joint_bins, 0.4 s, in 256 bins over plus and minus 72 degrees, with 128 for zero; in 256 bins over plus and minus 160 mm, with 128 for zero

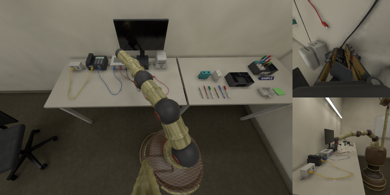R joints -28 57 29 23 -39 83 34, 807 214 48, 17 -62 -77, 1 78 -63, 31. Torso joints 79. Base. Camera 45 194 801, 48 -2 -88, -3 -100 0

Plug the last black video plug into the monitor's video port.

127 126 127 129 129 130 127 86 128 128 128 128
